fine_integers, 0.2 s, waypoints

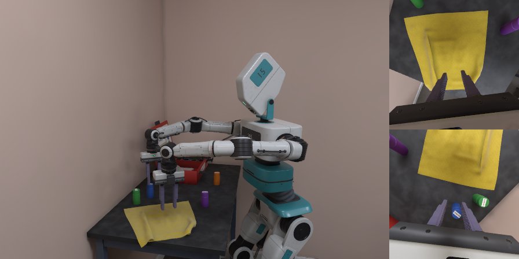R 620 -173 101, -1 7 -100, 100 6 0, 45. L 600 128 102, 0 -7 -100, -100 -6 0, 44. Base. Camera 821 1273 669, -28 -94 -19, -96 28 0
61994,-17261,10133,-21186,-22462,-734,4488,60035,12813,10200,22542,-21139,799,4405,0,0,0

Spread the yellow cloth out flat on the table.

61899,-17276,10154,-21173,-22459,-739,4488,60042,12857,10190,22552,-21142,795,4405,456,0,-475
